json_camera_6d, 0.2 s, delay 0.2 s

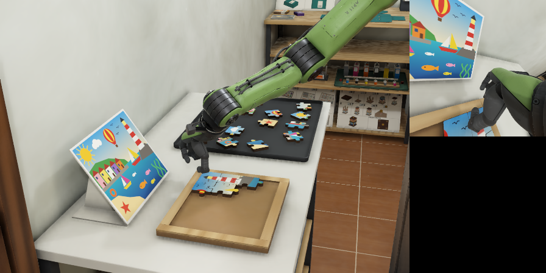R -27 82 1256, 0 92 39, -51 -33 79, 30, tips 16 16 107, 16 79 108, 6 43 74, -10 40 66. Base. Camera 623, -3 -91 -40
{"arm": {"position": [-0.027, 0.082, 1.256], "rotation": [-0.858, 0.205, -0.472, -0.514, -0.335, 0.790], "gripper": 0.030, "thumb": [0.016, 0.016, 0.107], "index": [0.016, 0.079, 0.108], "middle": [0.006, 0.043, 0.074], "ring": [-0.010, 0.040, 0.066]}, "base": [0.000, 0.000, 0.000]}

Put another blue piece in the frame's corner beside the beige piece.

{"arm": {"position": [-0.033, 0.079, 1.269], "rotation": [-0.757, 0.287, -0.587, -0.653, -0.323, 0.685], "gripper": 0.030, "thumb": [0.016, 0.016, 0.107], "index": [0.016, 0.079, 0.108], "middle": [0.006, 0.043, 0.073], "ring": [-0.010, 0.040, 0.066]}, "base": [0.000, 0.000, 0.000]}
